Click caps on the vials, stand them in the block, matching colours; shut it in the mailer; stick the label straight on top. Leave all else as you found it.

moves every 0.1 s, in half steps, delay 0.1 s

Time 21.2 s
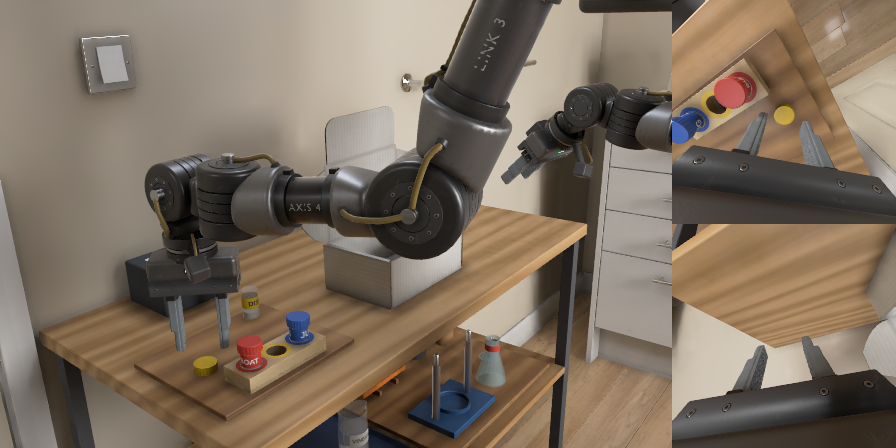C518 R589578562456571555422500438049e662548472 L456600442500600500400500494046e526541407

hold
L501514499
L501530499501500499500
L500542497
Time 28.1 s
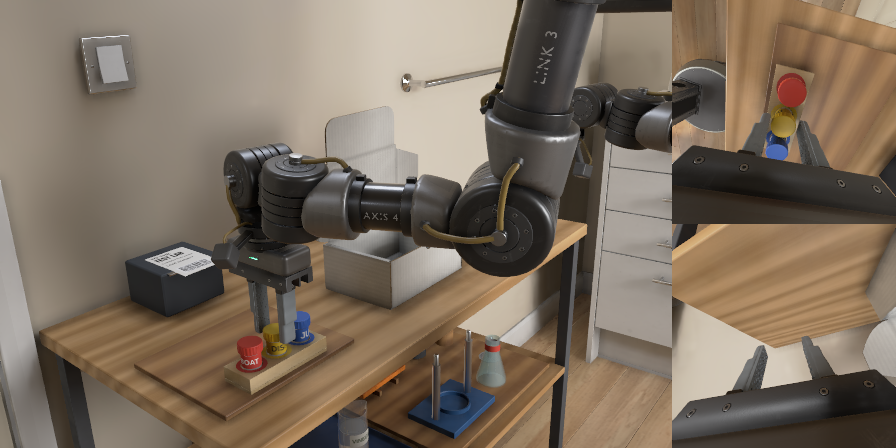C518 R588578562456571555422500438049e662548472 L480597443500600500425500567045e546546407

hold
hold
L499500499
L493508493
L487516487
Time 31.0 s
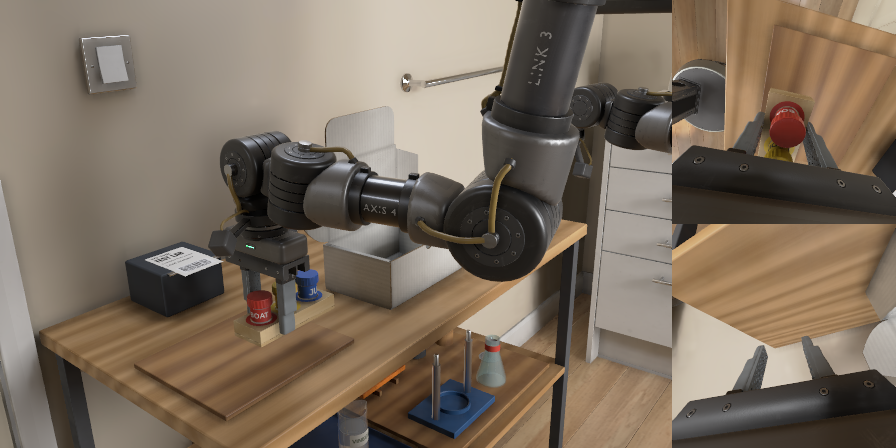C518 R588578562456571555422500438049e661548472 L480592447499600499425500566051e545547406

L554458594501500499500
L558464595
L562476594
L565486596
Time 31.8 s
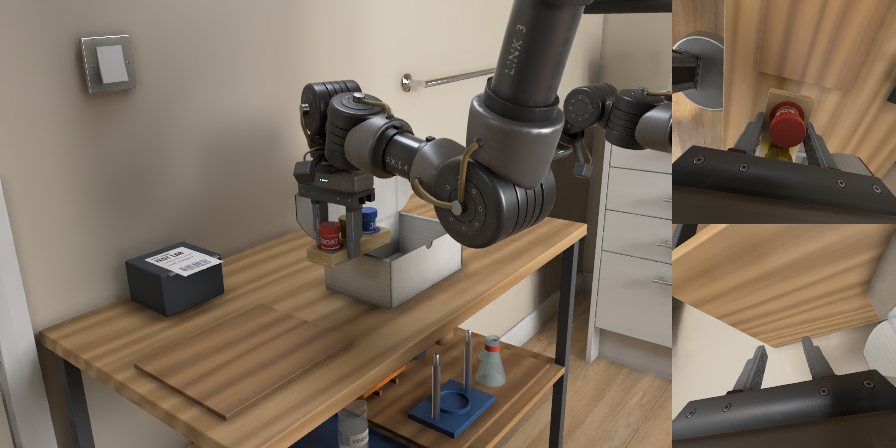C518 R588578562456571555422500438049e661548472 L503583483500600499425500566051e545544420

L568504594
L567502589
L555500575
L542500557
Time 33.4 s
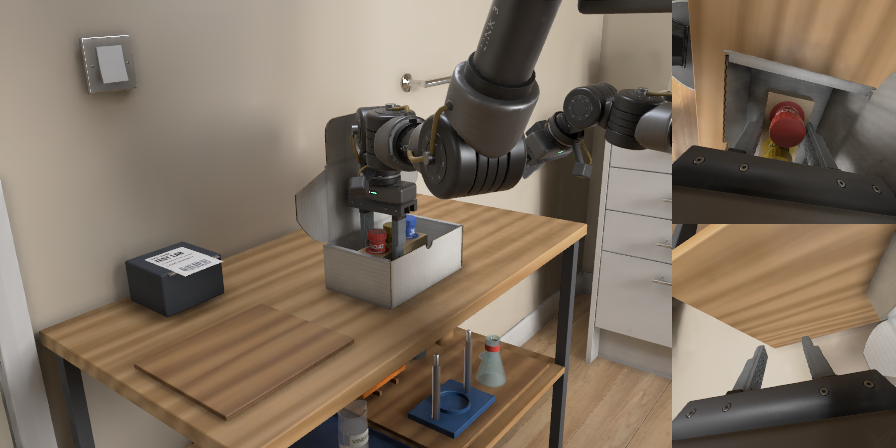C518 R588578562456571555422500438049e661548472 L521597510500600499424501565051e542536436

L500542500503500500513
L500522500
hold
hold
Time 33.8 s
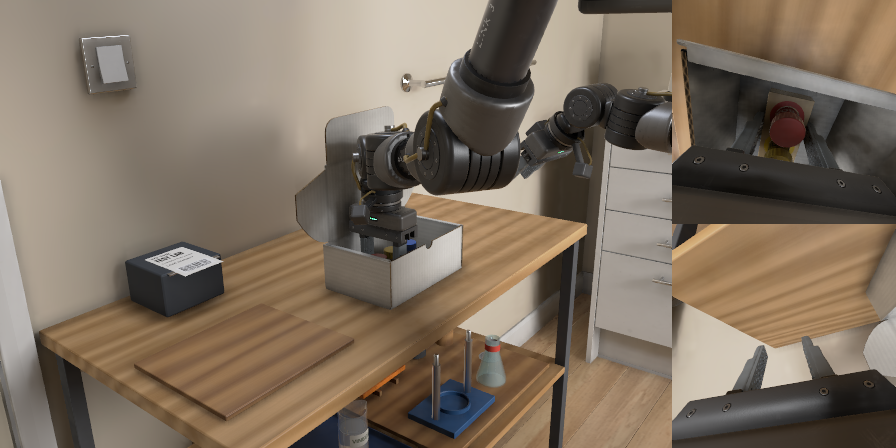C518 R588578562456571555422500438049e661548472 L520608510500600500424500565061e541536437

L501496499
L500482500
L499460499503500506500
L494434497514498520500
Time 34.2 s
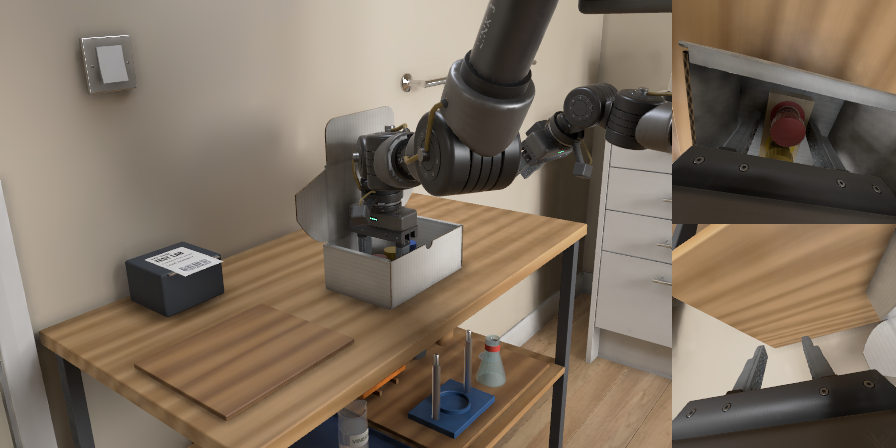C518 R588578562456571555422500438049e661548472 L521608510500600500424500565064e541536437

L491416494529498533485
L491406489540498542500
R499498499500498500500 L490410482546498542500
R487496499501492504500 L480432466554494530500e392498376
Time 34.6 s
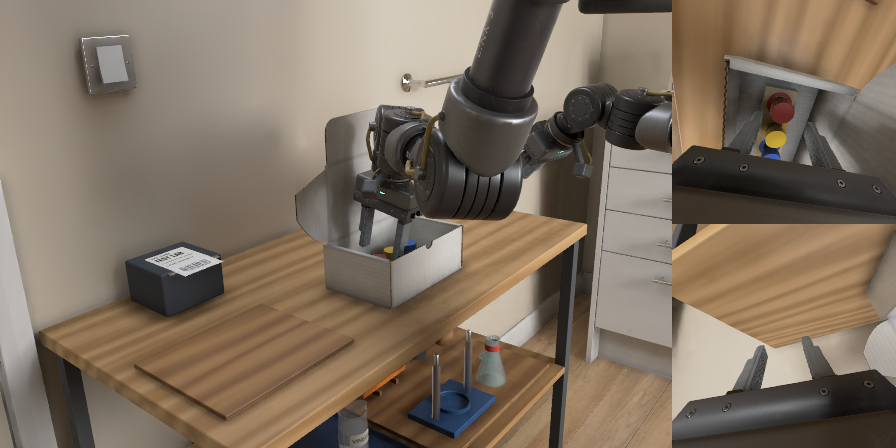C518 R589578562456571555422500438049e661548472 L519592509482597516426476562052e537541423

R474494498503482508500 L469458454561492517500e390486366
R455488495504468513500 L461474446564488500500e424488354
R440484493506456517500 L457474447563488489500e462492355
R429480490507446521500 L454470456559488474500e493494366
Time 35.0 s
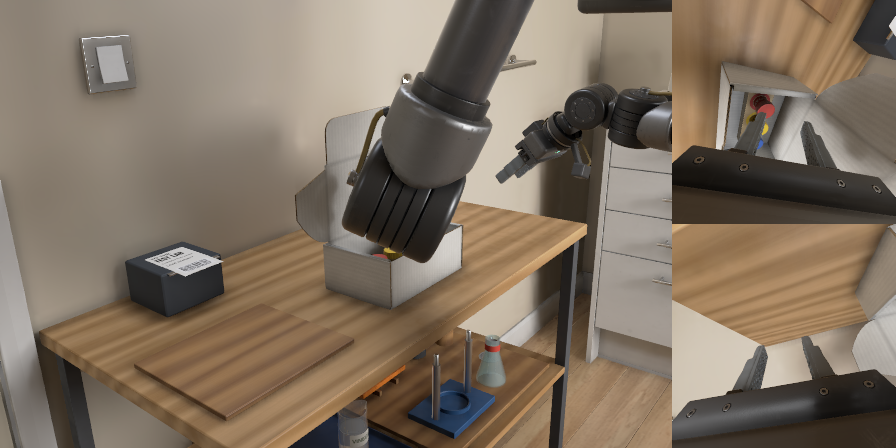C518 R584577562447568551429498430049e662548474 L514582502467581548428446543049e518540399

R428480486507442524500 L453466465552490464500e490484387
R428480486507440524500 L456464474547494454500
R425480486507440524500 L456464480543496450500
R421480487507440524500 L454466484541498446500
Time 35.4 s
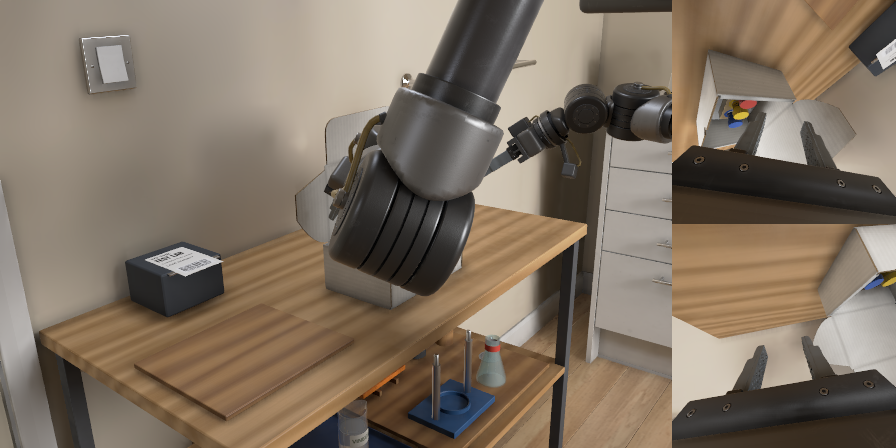C518 R571574559423556531459494409049e663547488 L506576495478566572415451519049e516537377

R419480489507440524500 L450470488539498446500
R421482493509442522500 L449478492539498448500
R424486498507446521500 L448482499536498451500
R438490504506458517500 L453490502529498461500
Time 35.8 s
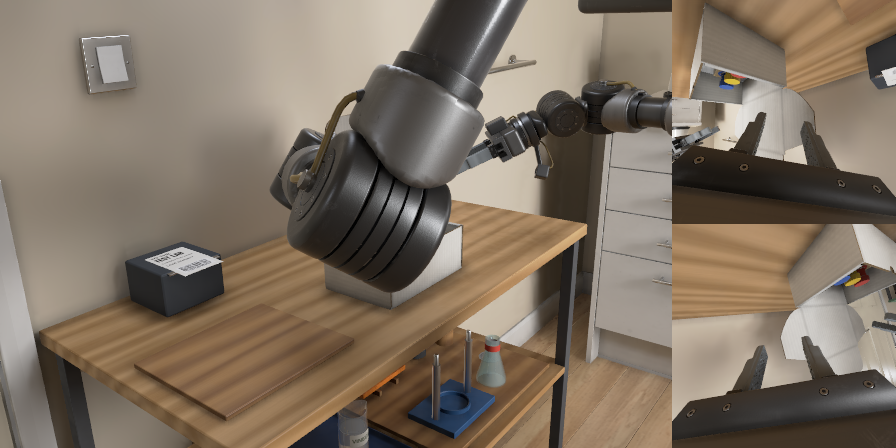C518 R557571557410544505492495400049e657541509 L498571492495551586403476509049e509532369

R453494505504470513500 L465492505521498473500
L482496502512498484500
R492498500 L494496500
hold
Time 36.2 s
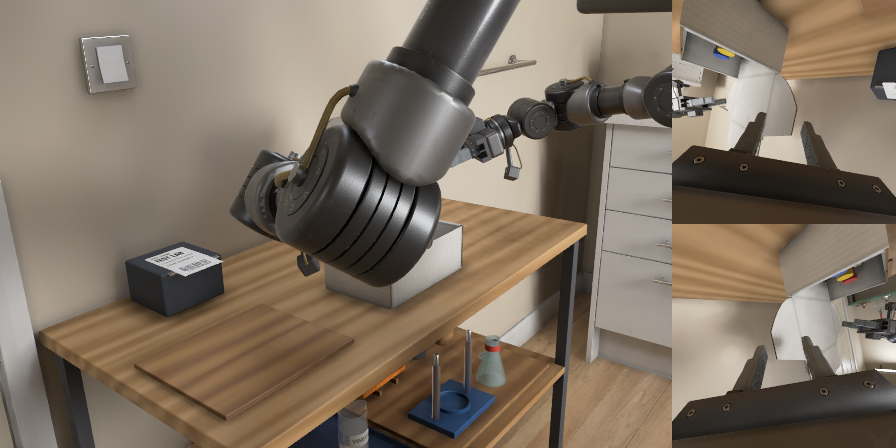C518 R546569558408535483518500402049e647533523 L490569492504535593400499505049e508531370

R500498500500500500500
hold
hold
hold
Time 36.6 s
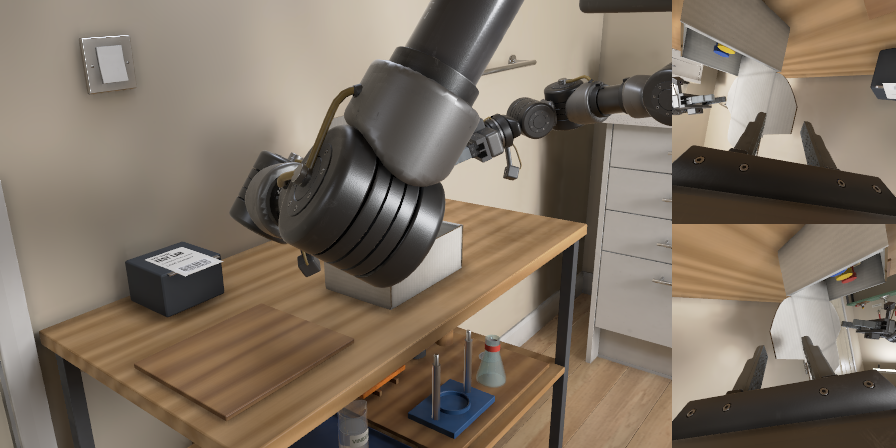C518 R546569558408534482519500402049e647533524 L489569492504534594400500504049e508531370

hold
Le486490497
L500500500e473482496
Le469478495
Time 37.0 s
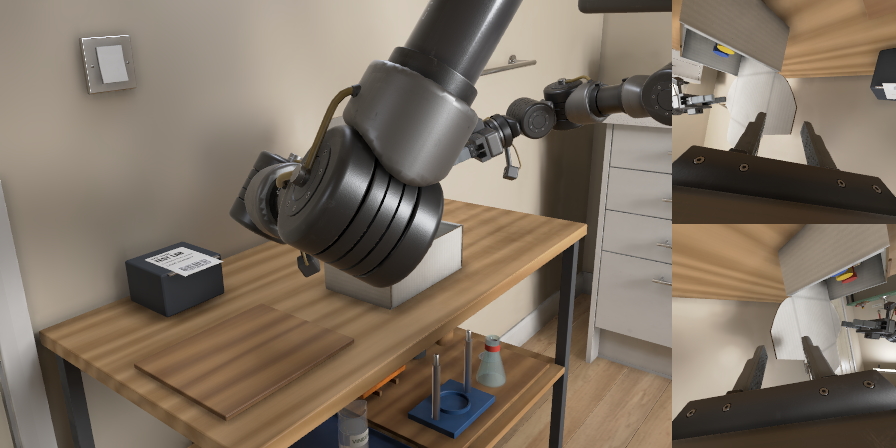C518 R546569558408534482519500402049e647533524 L489569492504534594400500504049e508531370

hold
hold
hold
R489498497 L503500514
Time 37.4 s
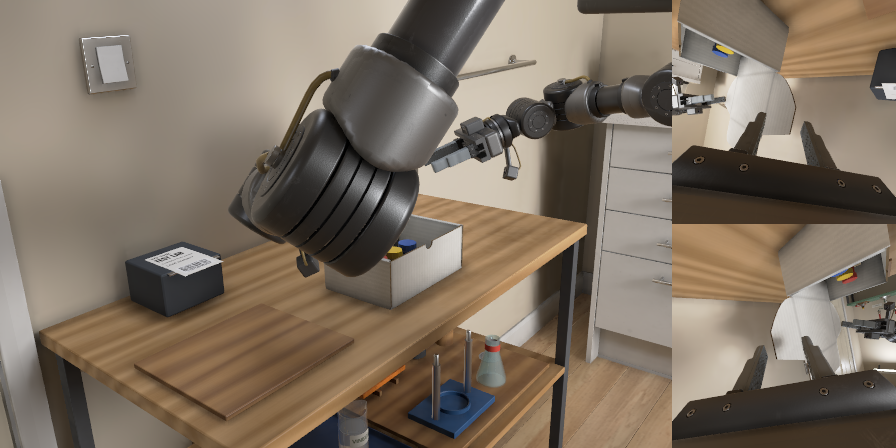C518 R546569558408534482519500402049e647533524 L489569493504534594400500504049e504528369

R473498496 L505500530499502501500
R452500492 L505500549
R442500491 L504500559
R446500490 L502500558
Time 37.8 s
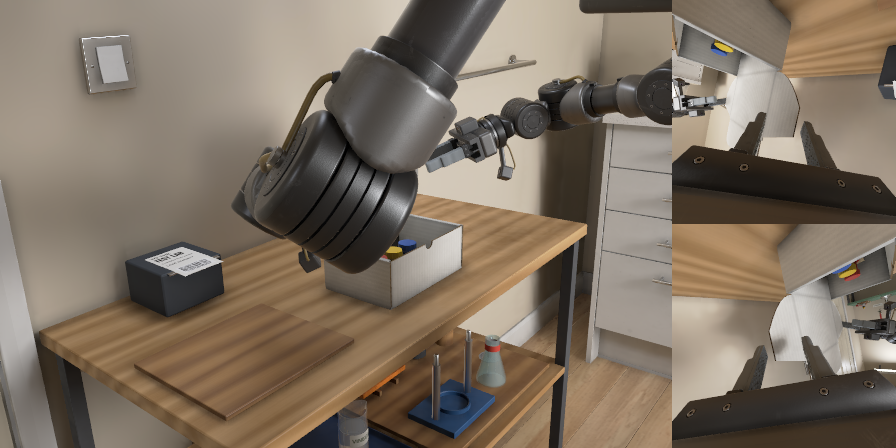C518 R541569557408534482519500402049e644532524 L490569497505535594400500505049e504529373

R460498492 L504500545
R477498495 L503498525
Re500494508
R500500500501500501489e513496513 L500498500501500501488
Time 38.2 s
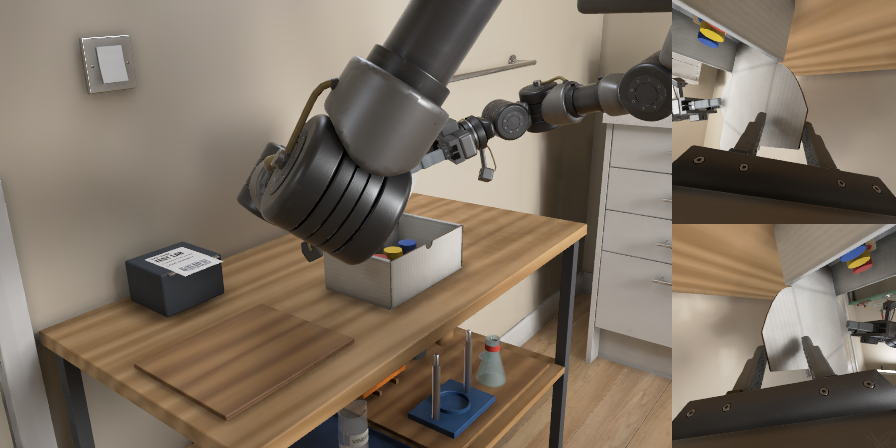C518 R533569555408534482519500402049e637531524 L490569506505535594400500505049e504531382

R503500497501508501500e525512491 L503500497501492501500
R506500494500520500500 L506502494500480500500
R510502490500534497500 L510500490497466500500
R514500488500544494500 L513500487494456500500
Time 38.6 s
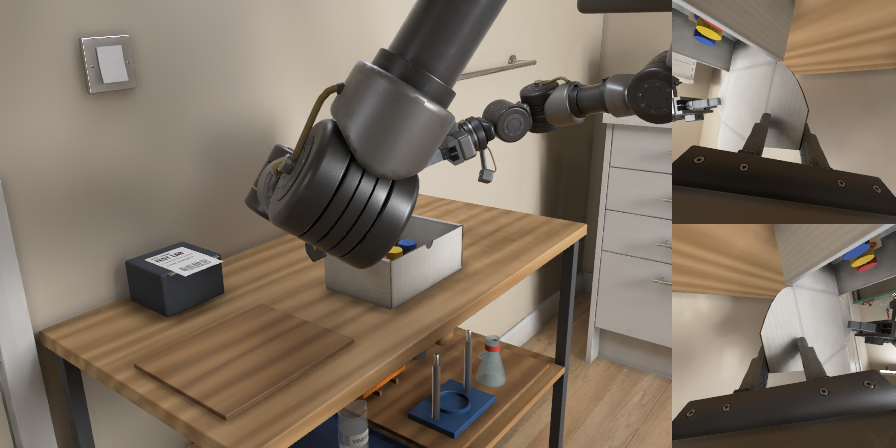C518 R533569555407534487514500401038e641533522 L491569506500534594400499500037e506532381

R515502487498552490497 L515500487490448499500
R514502488498556487509 L515502490487444496500
R510504487495558485500 L515504493486442495500
R510506484494558483500 L517506494483442492500
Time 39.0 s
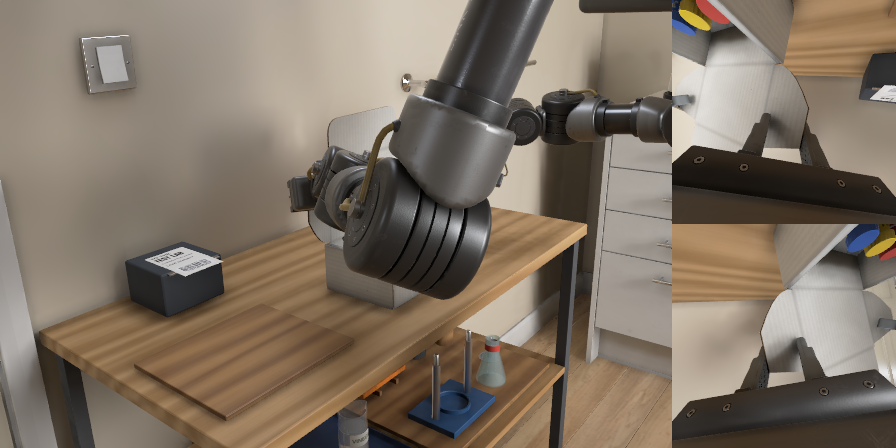C518 R535569554409539512487500401036e647543502 L492569504475539589404499473038e522540380

R508508480490556479500 L521508493481444488500
R509508476487552476500 L525510494477448483500
R507510470483544472500e448496444 L531512497476456479500
R504510465480534469500e453492482 L535512501473464476500
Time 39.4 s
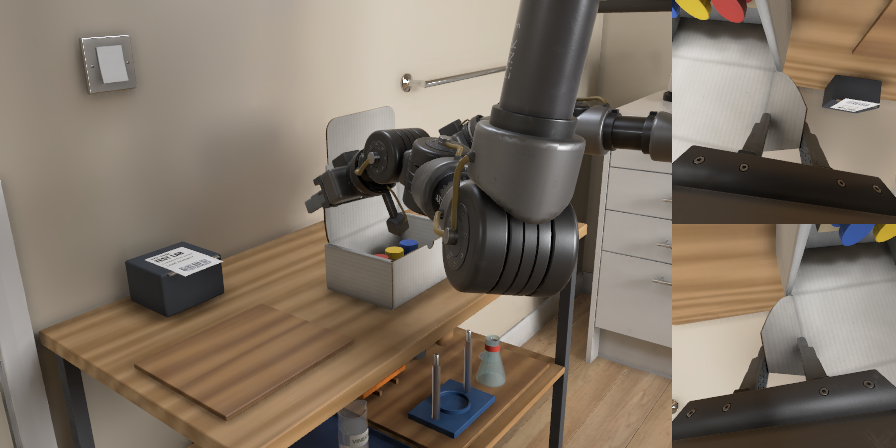C518 R538570551424550542452500412038e641546481 L495570502448550569420500440038e544547392

R499510463477526469500e455488518 L537512505473472474500
R497510463475520471500e457484542 L537510511474480472500e527480610
R495510465477514475500e461484546 L534508511478488474500e507478593
R497508469481506479463 L531506508481494479462e493480574
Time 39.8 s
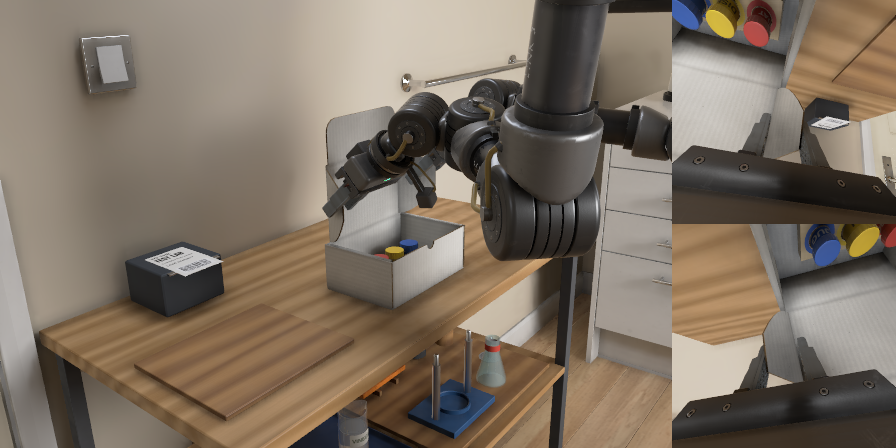C518 R538572544447571547433499426037e633544481 L502572502445570545436500423037e555546412

R497504477488502486500 L523504505488498486500e492486548
Le493492527
L504500501497500497500
hold
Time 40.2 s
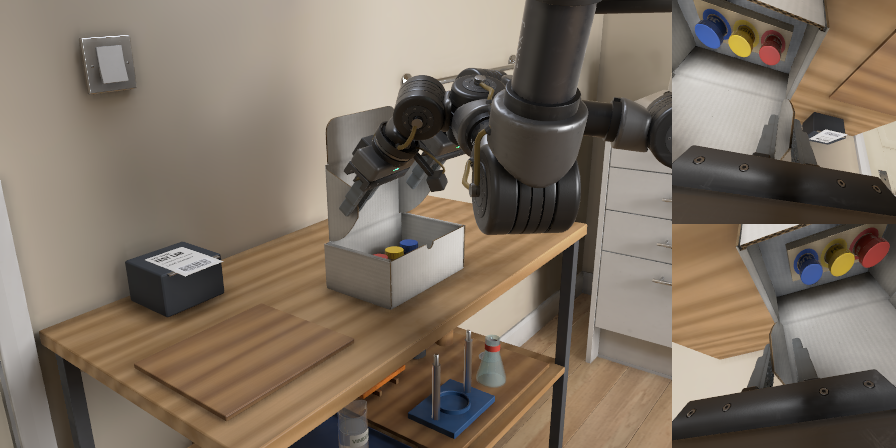C518 R538573539456579542430500428018e629542486 L507573503452579538438500421010e554544422

hold
hold
R503504497503500506500 L503504497504498504500
R506508494510500513500 L506508494510498513500
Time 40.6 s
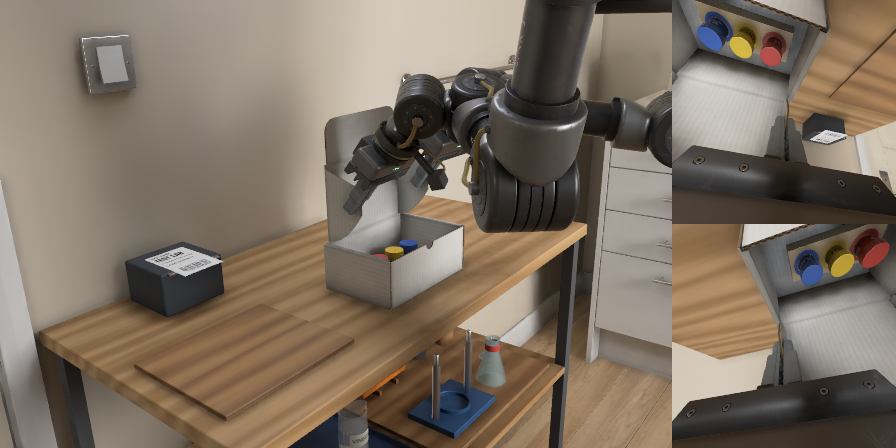C518 R538573539456580542431500428002e628542486 L507573503453580537438500422002e554543422

R514516488520500522500 L511516486519500524500
R518522484527500532500 L517522483527500532500
R521530484535500539500 L518530481533500540500
R521536484538500545500 L518534481539500546500
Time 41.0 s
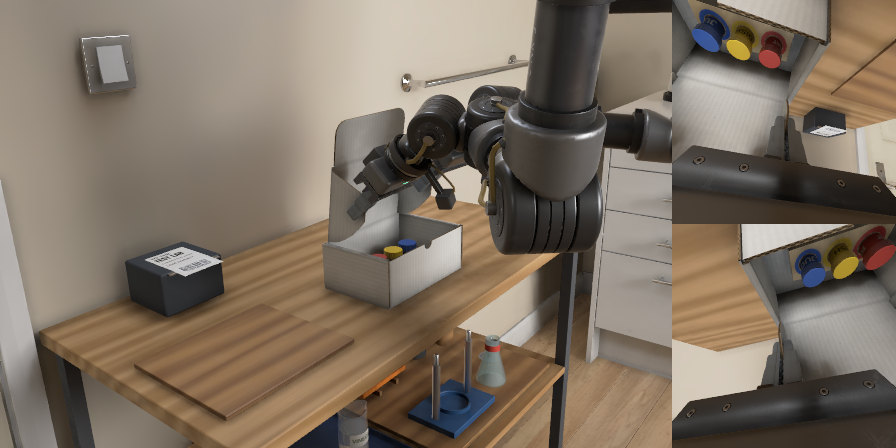C518 R540575538446568550431499427002e637546479 L509576502443568546438501421002e557547410

R521540487540498545500 L515538484538504547500
R520542488540496545500 L514540486538506547500
R515538493535494536500 L508534489532506542500
R511530494529496528500 L506528491523504534500
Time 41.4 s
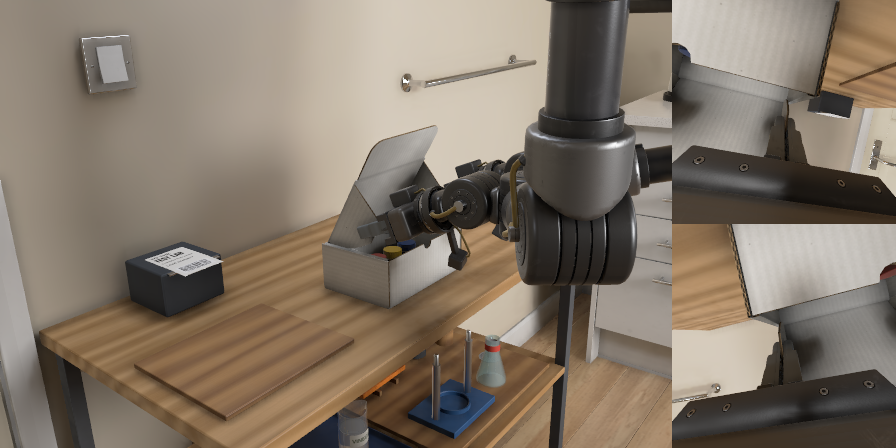C518 R543582535430534563433499426002e651548473 L512582499428535560436502423002e559548396

R507520496517496517500 L501516496513502521500
L501508499507502510500
R501504499501500501500
L500498500500500500500
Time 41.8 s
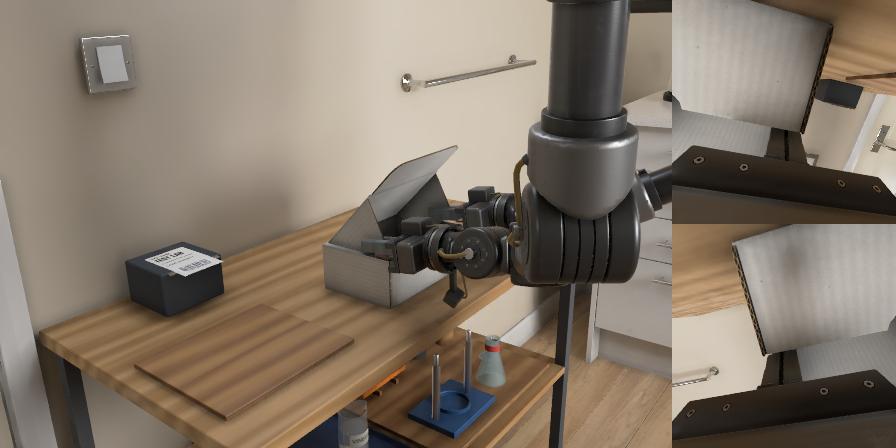C518 R544586535425515565435500424002e651548474 L513586498426516565434500425002e560548398

hold
hold
hold
R500502500500500500512 L500500500
hold
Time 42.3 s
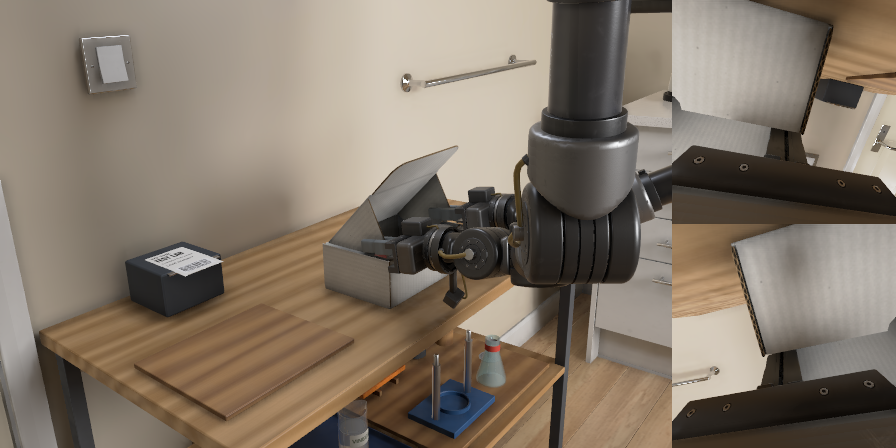C518 R544586534425515565434500425002e651548474 L513586497426515565434499425002e560548397

hold
hold
R501500501
R511498491
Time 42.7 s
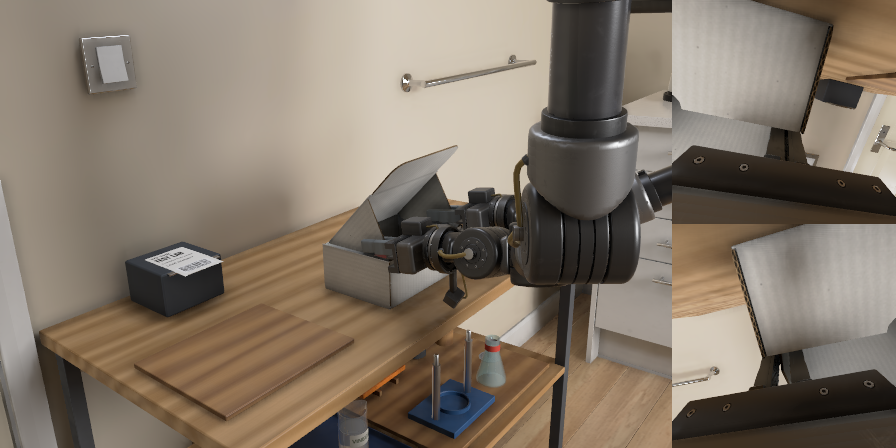C518 R544586534425515565434500425014e651548473 L513586497426516565434500425002e560548397

R525494480
R546486469501494496500
R566474466504486490500
R573464485508474480500
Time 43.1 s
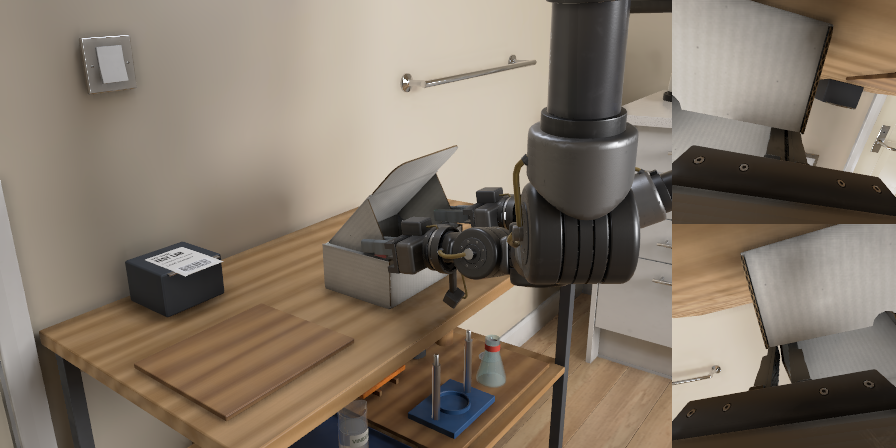C518 R549585531425516564435501424014e656548472 L513586497426516565434499425002e560548397

R567454509514462471500
R556446532518454464500
R544440535519450460540
R523432531518450462540
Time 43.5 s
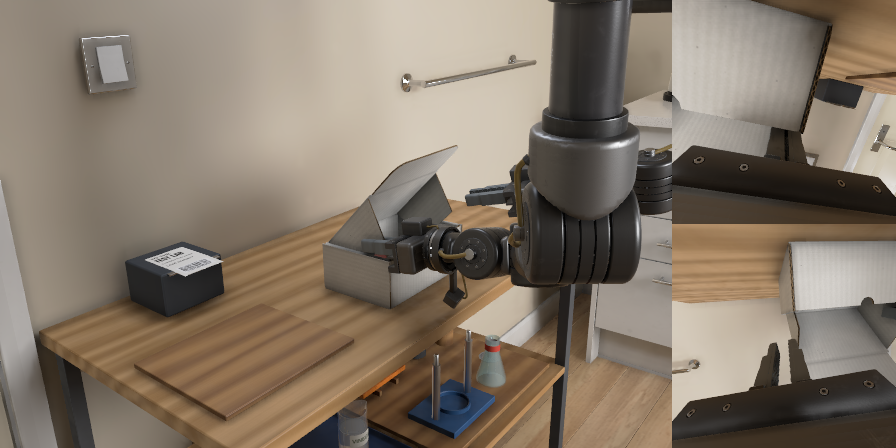C518 R562577531416525548455517412014e680545484 L513586497426515565434499425002e560548398

R503418525518450462540
R478408520518452462540
R458404515516454463539
R444400509516456466500
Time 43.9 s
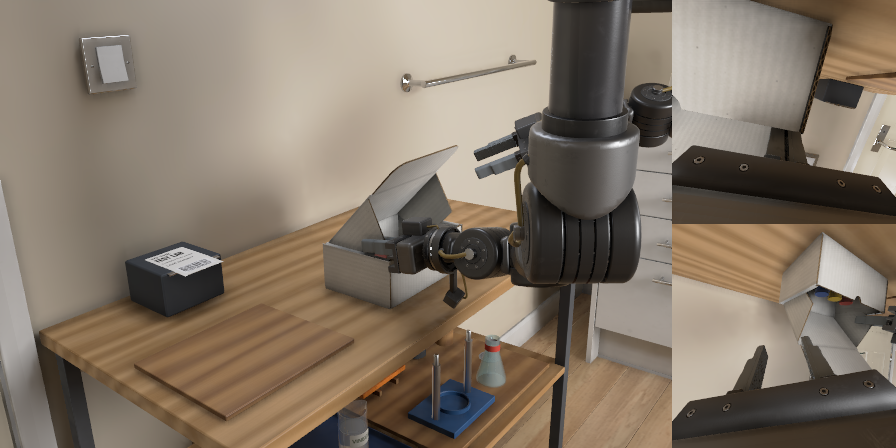C518 R564562536413543524491534407056e688535513 L513586497426515565434499425002e560548397

R438402507516456466500
R429418493516454463500
R417442473516454460500
R409474451515456462500
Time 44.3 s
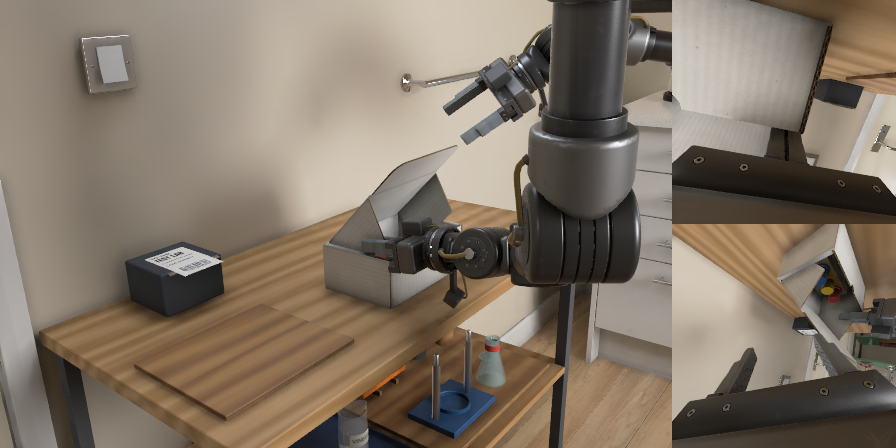C518 R553545536420560506525543413080e669520541 L513586498426516565434499425002e560548397

R404496435515458464500
R410512427514462469500
R415518427514464471500e346442490
R437524439510474479500e387448491
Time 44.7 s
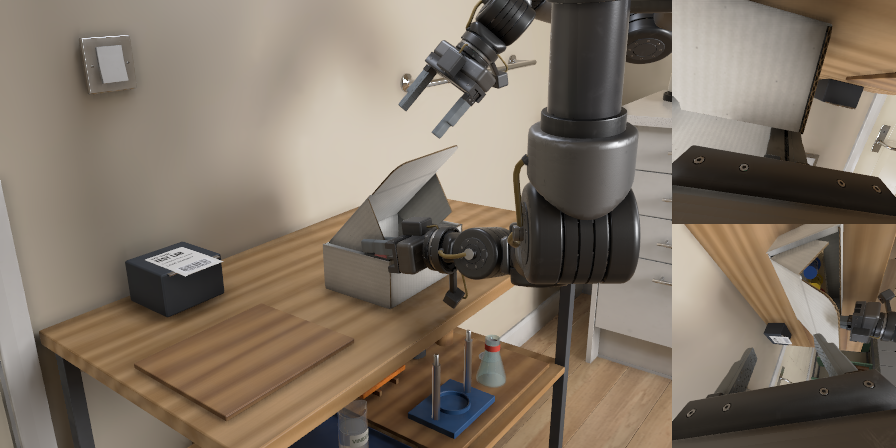C518 R535543525436577493557541429080e635508548 L513586498426516565434499425002e560548397

R460526455504484487500e432466490
R483522475 Le493500502
R496510490
hold
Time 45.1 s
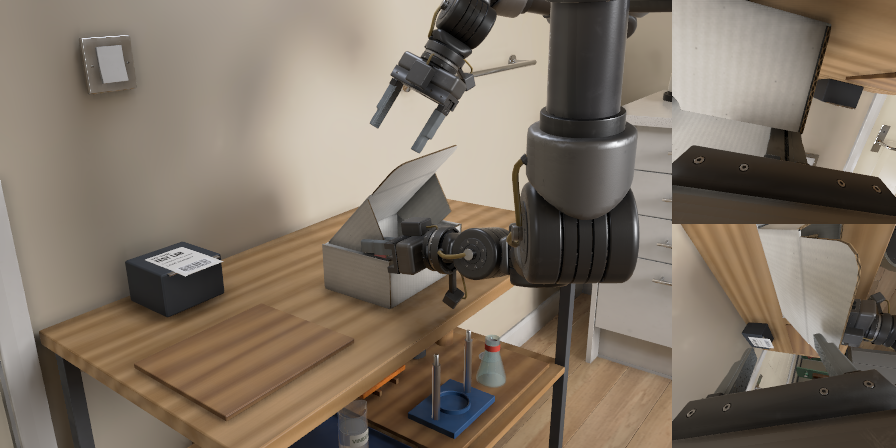C518 R526548516446583489570537439080e620501546 L513586497426515565434499425002e560548398

hold
hold
hold
R501504499501500499500
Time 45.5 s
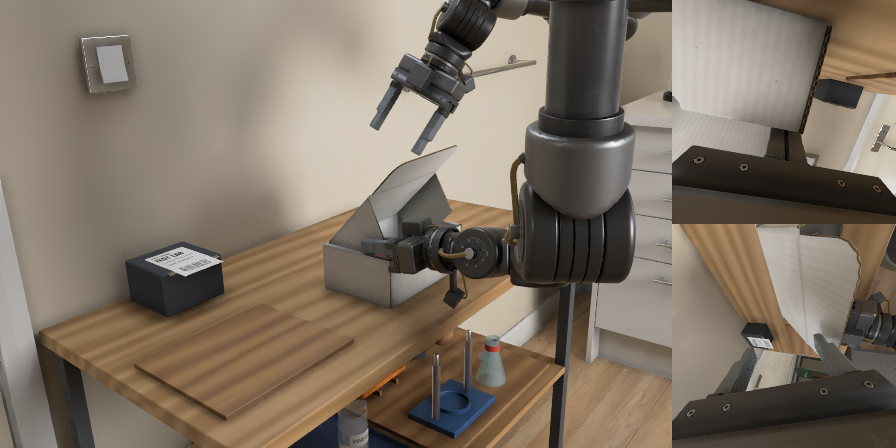C518 R526548516446583489570537439080e620501546 L513586498426516565434499425002e559548398

R504512496501498499500
R510522490499498496500
R515530484496500493500
R518538484491500489500
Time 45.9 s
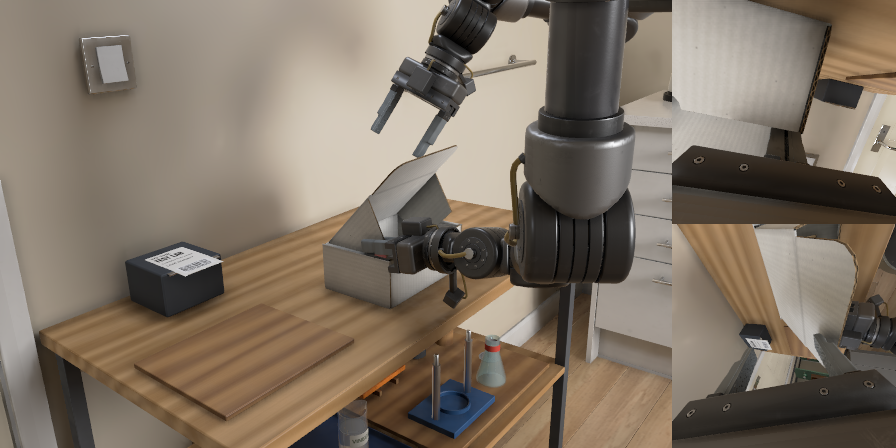C518 R527550515447584488571537440080e620502545 L513586498426516565434499425002e559548398

R515546487490500487500
R511554491488500486500
R507560496487500485500
R504562499486500483500
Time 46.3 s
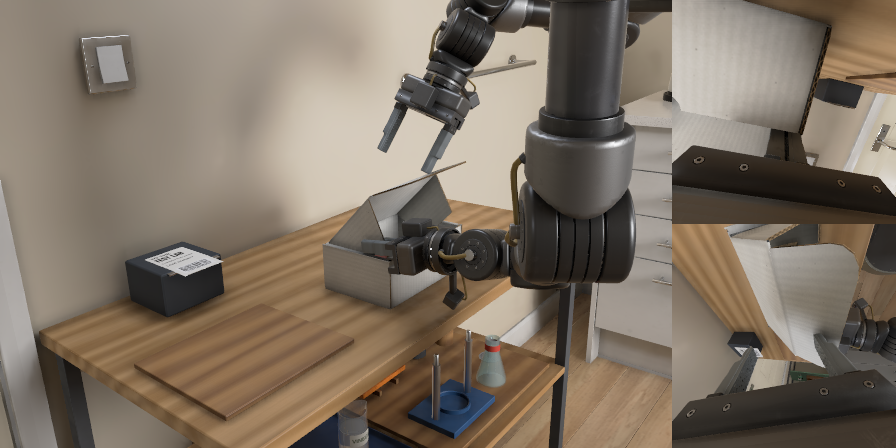C518 R529556513452586484573529438080e619505543 L513587497426515565434499425002e559548398

R504562499484500479500
R499558501483500478500
R493552507483500478500
R486544512484500479500
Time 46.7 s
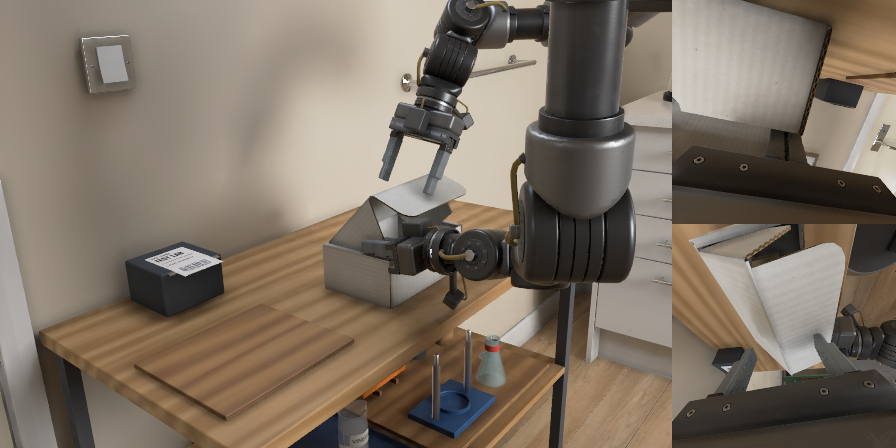C518 R530568512465589473576510435080e614505540 L513587497426515565434499425002e560548398

R483536514486500480500
R483528514487500485500
R486520514490500487500
R490514510494500492500
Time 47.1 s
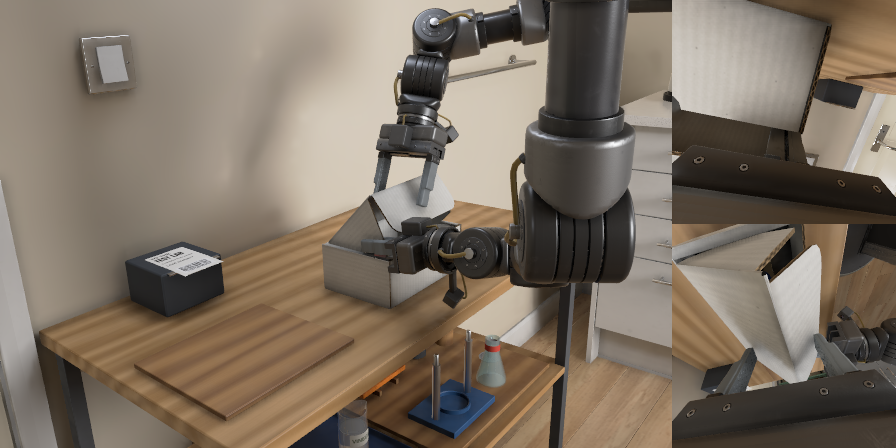C518 R528575514476590464576495435080e602500534 L513586497425516565434499425002e559548398

R493508507497500494500
hold
hold
R499502501
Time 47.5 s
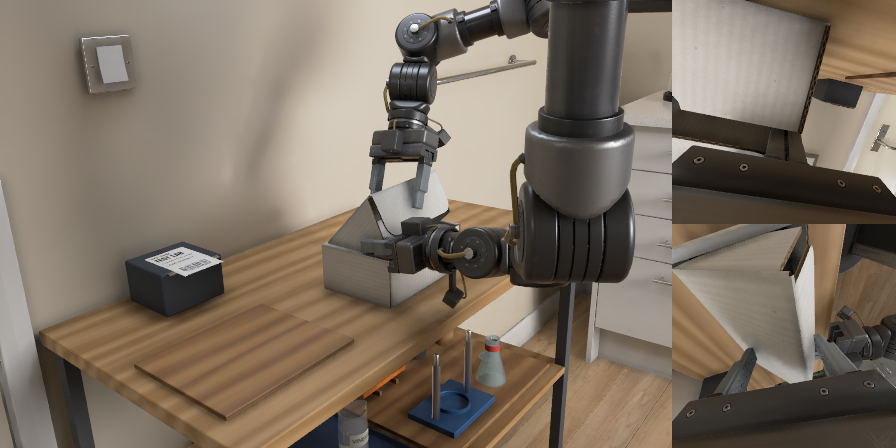C518 R526577516481589459576487436081e594495529 L513586498425516565434499425002e560548398

hold
hold
L503500500501502499510
L503500500501502499508
hold
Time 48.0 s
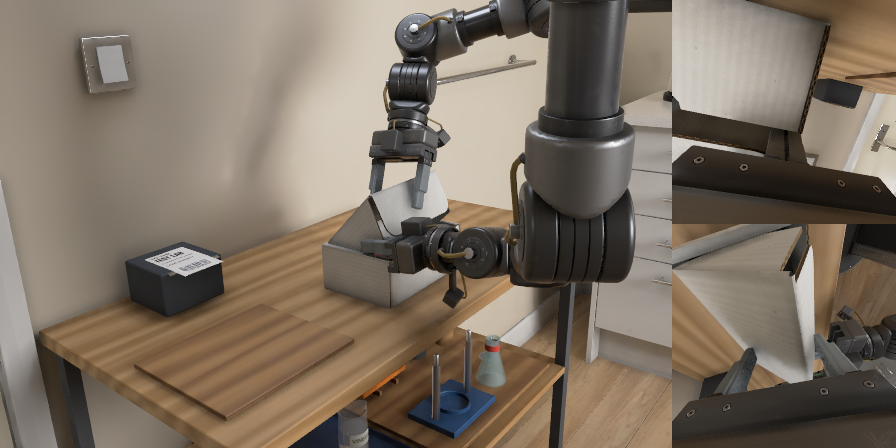C518 R526577516481589459575487436080e594495529 L513586498425516565434499425007e560548398

hold
L506498494
L518498481
L539498463
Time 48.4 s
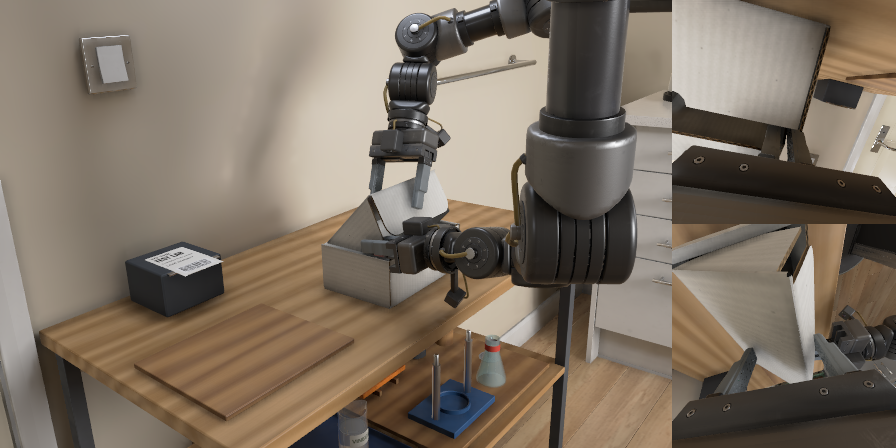C518 R526577516481589459576487436080e594495529 L513586497426516565434500425010e560548397

L560496441
R497502503501500501490 L551494430492504509516
R493502507501502501490 L514494425478512523500
R492502509501502501490 L470496430465520536500
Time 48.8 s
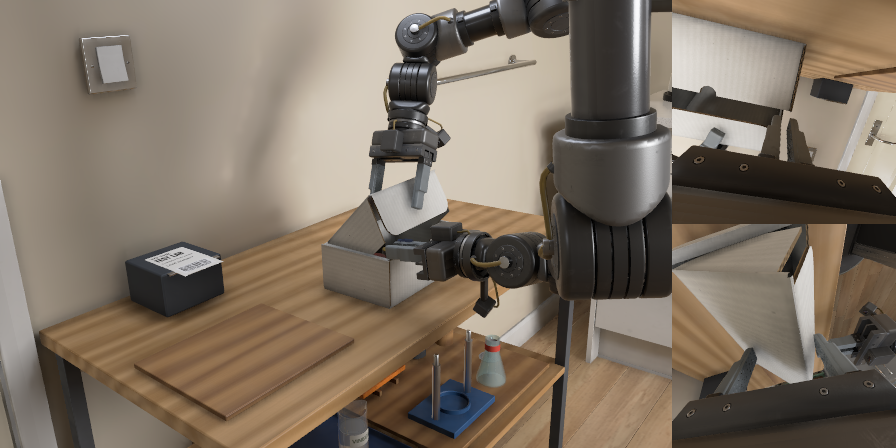C518 R526577516481589460576487436080e594495529 L523585486426516566433495426010e564548388

R494504503501500501494 L442498439458524540500e404488424
R497508500504500504500 L428498450457524542500e393484435
R503512497509500511500 L420500462457524542500
R508518494513500515500 L416502475457524542500
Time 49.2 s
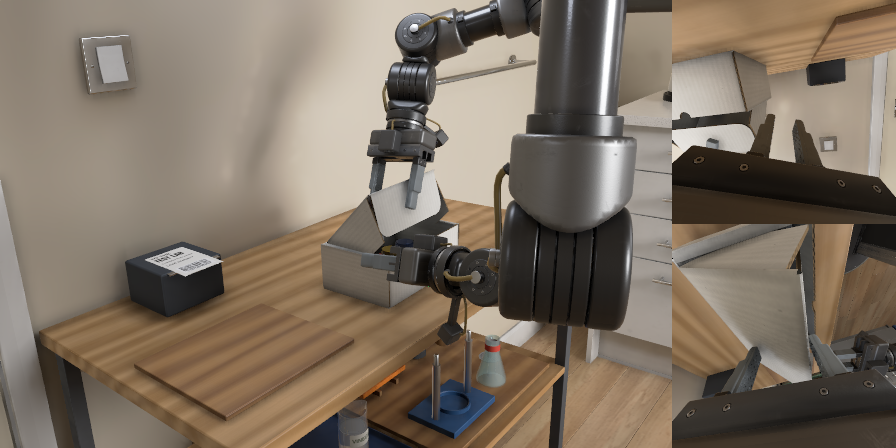C518 R525577517479590462576490435068e594495529 L512585474433516572429459443026e549545373

R511522494516500521500 L411506486457524542500
R510524493519500524500 L402510497457524542500
R510526493519500524500 L391514509457524542500
R508526494519500524500 L386514515457524542500
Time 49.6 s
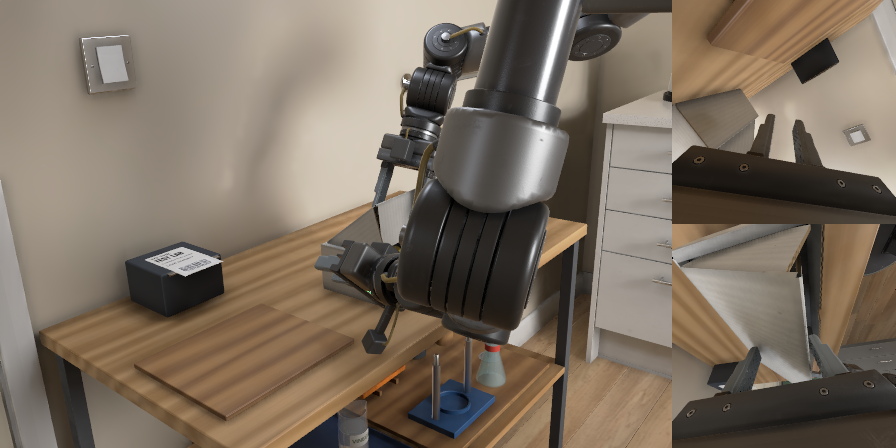C518 R526581516466590472576509435068e608505535 L495586472440520578438427471026e530540367

R507526496517500520500 L386514518455524540500
R511522491510500513517 L386516518455524540500
R518514484500498500500 L383516520457524539500
R524512478491498489529 L387516527462520533500
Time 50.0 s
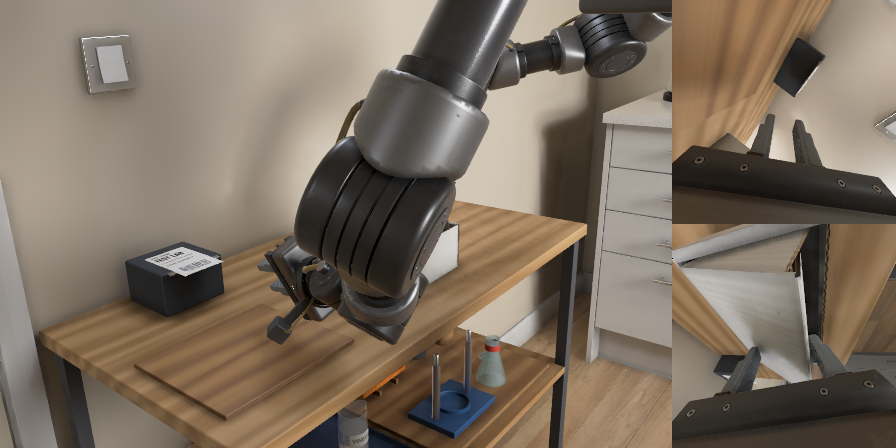C518 R528584514455587481574524437072e619513536 L473589475446527580459409503026e511533370

R522512480487498485500 L393514539472514526500e442472558
R518516484488500486500 L416512544483510514500
R515524490 L437506542
R510528496 L467504529
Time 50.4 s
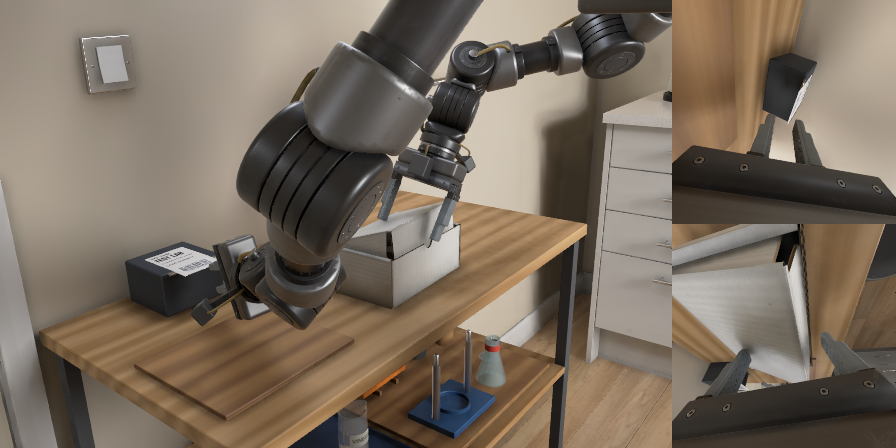C518 R531586511462589475576515436098e618513535 L454592482449532580475406522026e500528380

R507528496 L486500514
R506524497
R504522499 L500498500499500501500
R503518500
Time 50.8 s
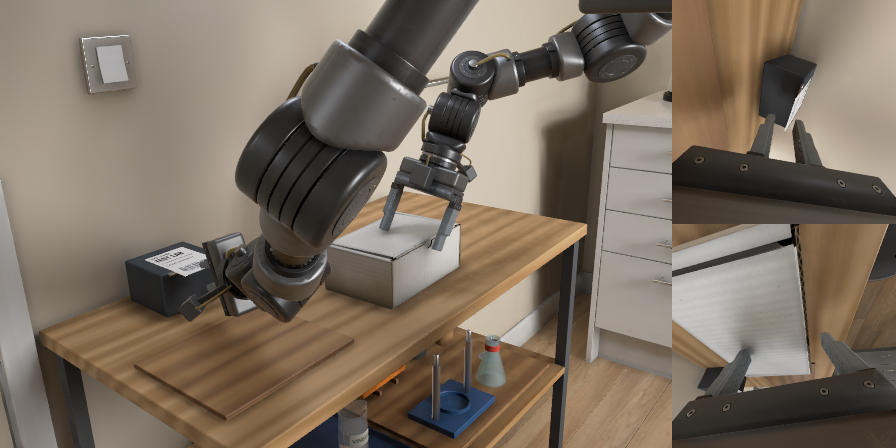C518 R532590511462589475576514436098e618514534 L451592485449533580475406522026e499528384

hold
R503502500
R503488500 L499502501
R500468511500500497460
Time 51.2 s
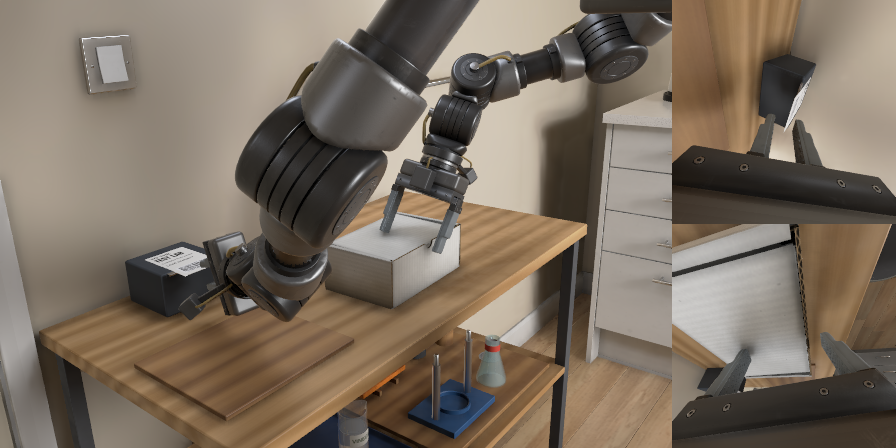C518 R532591511461589475576515436098e618515533 L451592485449533580475406523026e499527384

R492448531504500501460
R487444560510500504460
R482458585514500508500
R476470599516502510460
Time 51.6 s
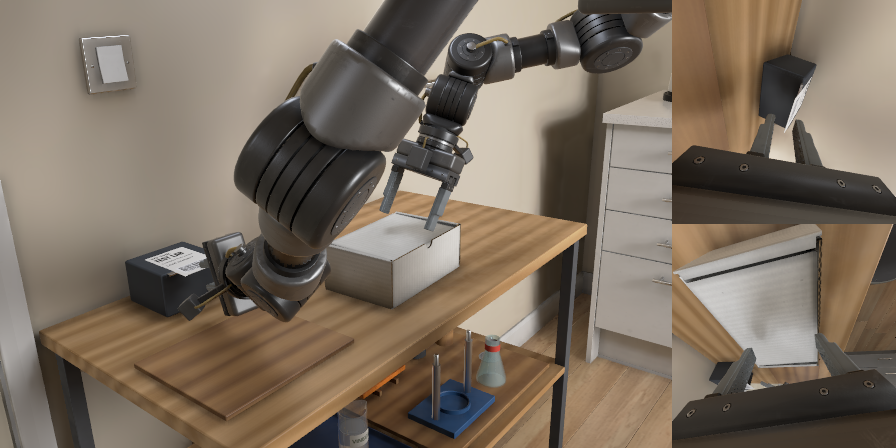C518 R530582518461589478576518437076e618511537 L451592485449533580475406523026e498528384

R475478601516502510460
R479480585514502508460
R484484563513500507460
R491490538509500506464
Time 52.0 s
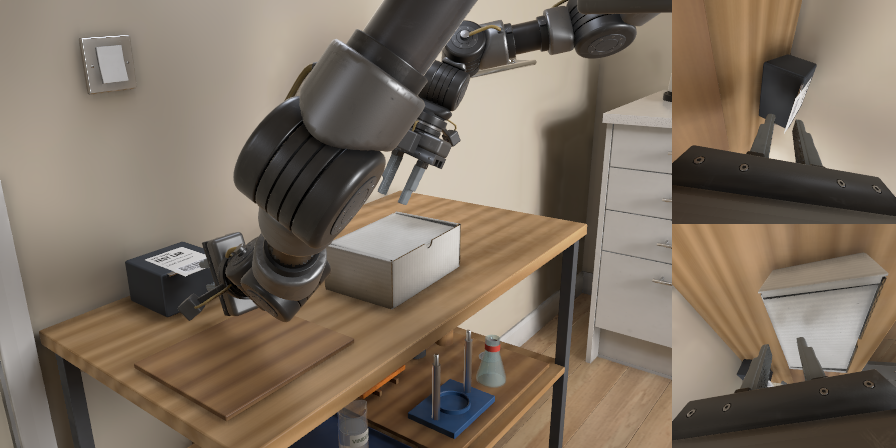C518 R526578534456589486574527438036e617505542 L451592485449533580475406523026e499528384

hold
hold
R500500500
hold
L499500501
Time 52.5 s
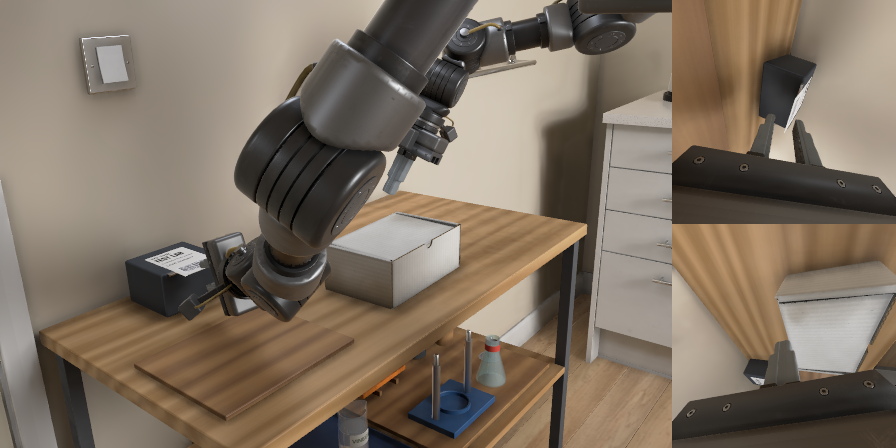C518 R525577539454588490573531439000e617504543 L451592485449533580475406523026e499528384

L494500509
L489500520501498499500
L482502530
L478502537
